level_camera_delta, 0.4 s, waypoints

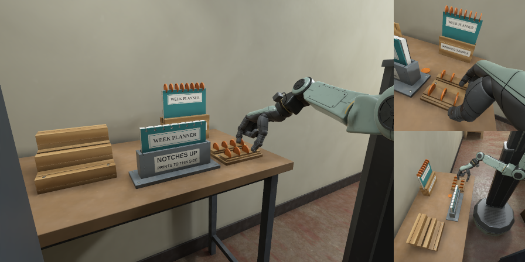R 181 255 745, -39 91 -13, -46 -7 89, 41, tips 20 15 148, 19 98 150, 8 52 89, -13 48 79. Base. Camera 1112, 0 27 96, 100 1 0

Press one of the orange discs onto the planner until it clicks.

R500515500500500500477t500516500i501483500m500500500r500500500 B500500500
